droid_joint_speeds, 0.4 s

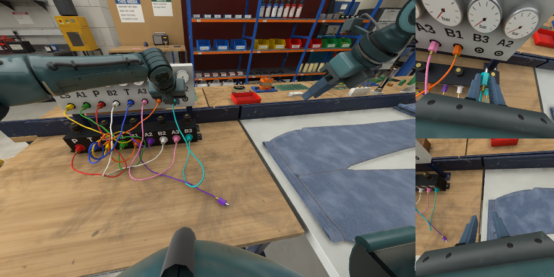R joints 117 78 -85 107 96 -88 16, 459 -372 301, 51 13 -85, 25 -97 1, 32. L joints 109 18 -102 80 71 -64 64, 643 42 225, 67 -7 -74, -9 -100 1, 18. Torso joints 337. Base. Camera 114 -12 456, 77 -11 -63, -15 -99 0

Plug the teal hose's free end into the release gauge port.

[0.00, 0.00, 0.00, 0.00, 0.00, 0.00, 0.00, 0.71, -0.16, -0.14, -0.05, -0.46, -0.02, 0.11, -0.11, 1.00, 0.000, 0.000, 0.000, 0.000]
